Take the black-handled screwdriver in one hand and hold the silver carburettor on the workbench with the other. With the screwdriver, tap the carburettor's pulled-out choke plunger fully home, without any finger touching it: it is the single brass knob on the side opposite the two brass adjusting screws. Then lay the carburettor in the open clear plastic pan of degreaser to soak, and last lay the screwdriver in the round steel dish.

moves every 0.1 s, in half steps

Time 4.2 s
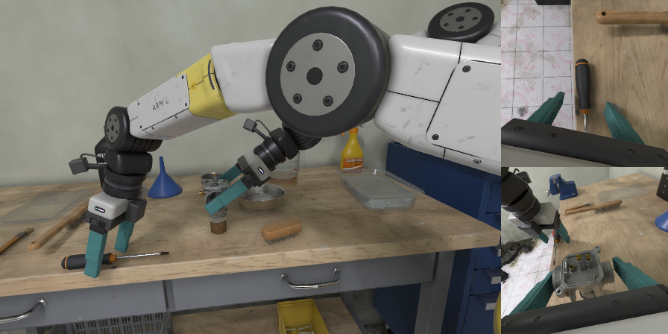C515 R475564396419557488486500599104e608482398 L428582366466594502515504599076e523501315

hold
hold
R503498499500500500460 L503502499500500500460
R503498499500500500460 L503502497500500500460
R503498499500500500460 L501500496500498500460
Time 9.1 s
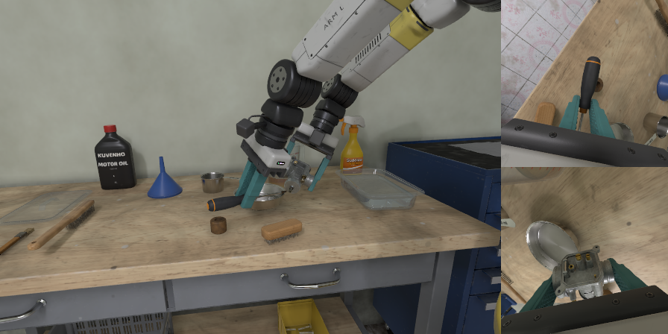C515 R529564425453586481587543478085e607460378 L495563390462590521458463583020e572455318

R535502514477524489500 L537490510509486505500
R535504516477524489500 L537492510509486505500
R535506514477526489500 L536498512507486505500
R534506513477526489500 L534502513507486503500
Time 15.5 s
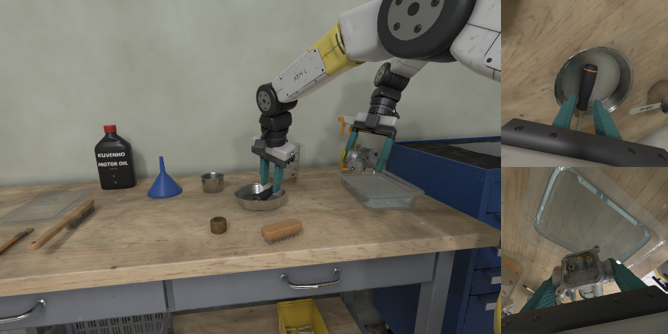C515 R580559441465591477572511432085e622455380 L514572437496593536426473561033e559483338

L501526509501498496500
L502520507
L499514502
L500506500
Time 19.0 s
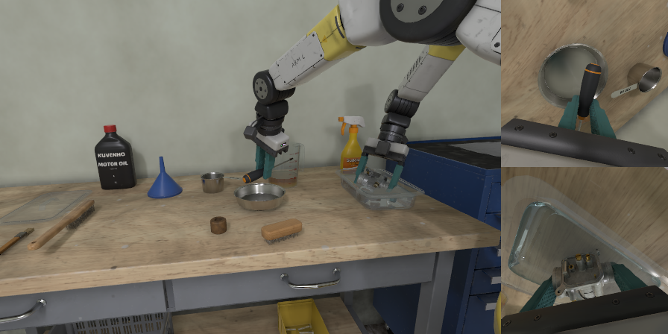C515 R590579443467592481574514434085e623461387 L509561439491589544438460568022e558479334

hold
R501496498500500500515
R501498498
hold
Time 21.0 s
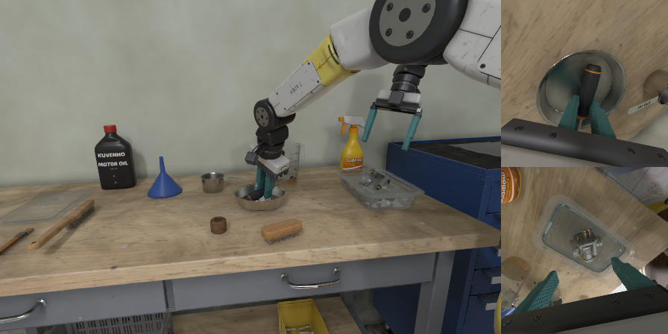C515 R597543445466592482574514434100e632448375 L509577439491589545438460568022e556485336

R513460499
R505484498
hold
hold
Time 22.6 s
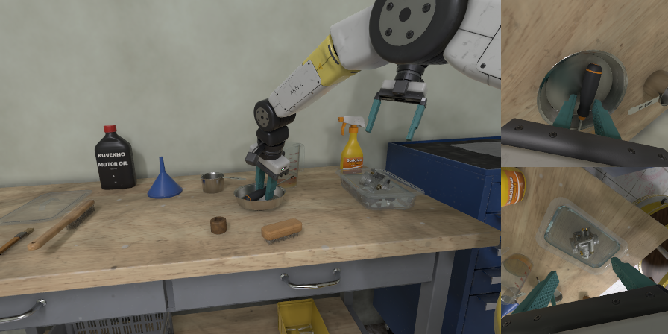C515 R599538445467592481574513434100e633447374 L509577439491589544438460568034e556485336

hold
hold
L501496496
L503486493
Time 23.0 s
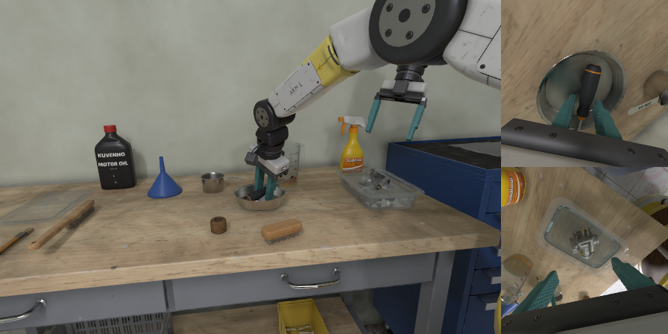C515 R599538445467592481574513434100e633447374 L509577439491589544438460568034e556485336

L503474486
L504460480
L504448478
L504436478
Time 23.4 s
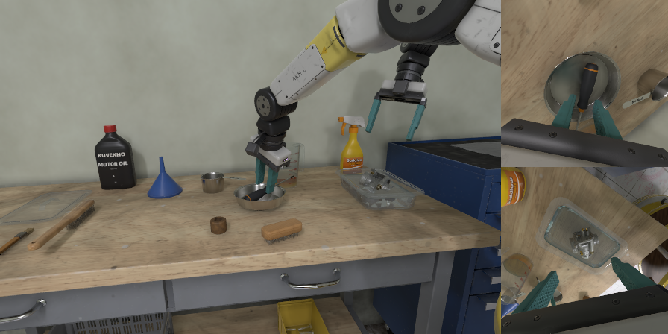C515 R599538444467592481574513434100e633447374 L510570436491589544438460568034e558478333

L504428480
L503420482
L503418486
L503430488
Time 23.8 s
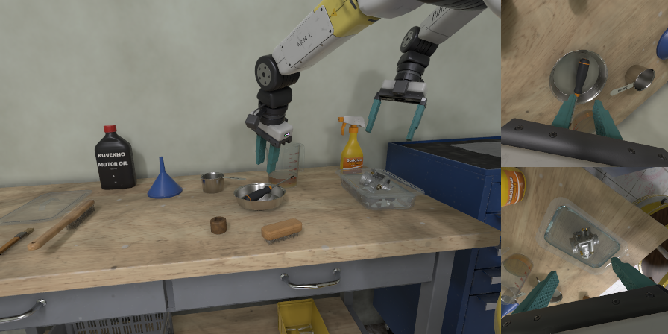C515 R599538444467592481574513434100e633447374 L510552433491589545438460567034e560470328

L502452490
L500474494
L501490496
hold
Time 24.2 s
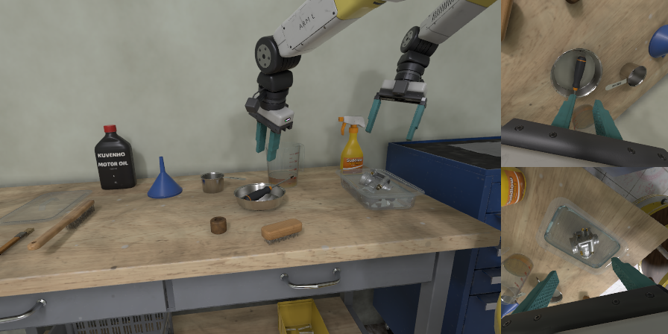C515 R599538445467592481574513434100e633447374 L511546432491589544438460568034e561468327

hold
hold
hold
hold
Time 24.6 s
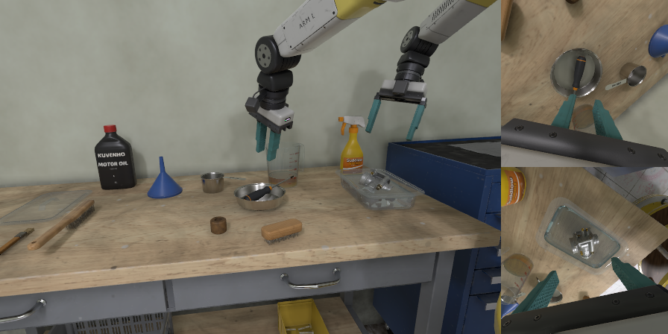C515 R599538445467592481574513434100e633447374 L511546432491589544438460568034e561468327

hold
hold
hold
hold
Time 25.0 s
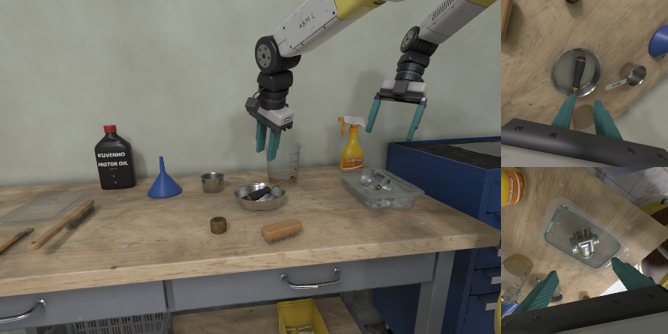C515 R599538445467592481574513434100e633447374 L511546432491589544438460568034e561468327

hold
hold
hold
hold
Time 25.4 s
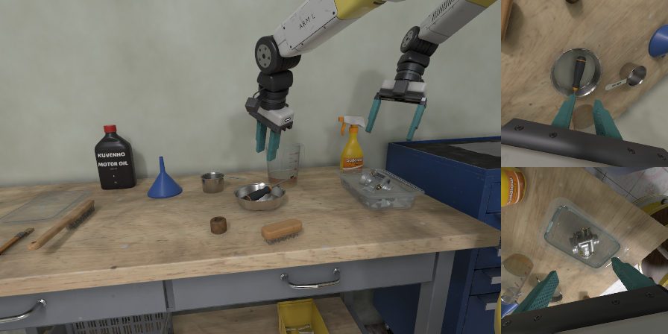C515 R599538445467592481574513434100e633447374 L511546432491589544438460568034e561468327

hold
hold
hold
hold
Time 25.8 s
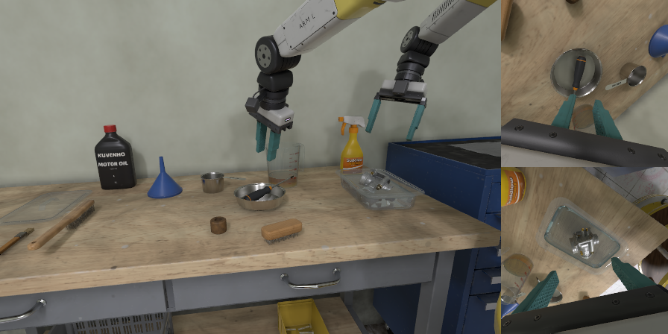C515 R599538445467592481574513434100e633447374 L511546432491589544438460568034e561468327

done
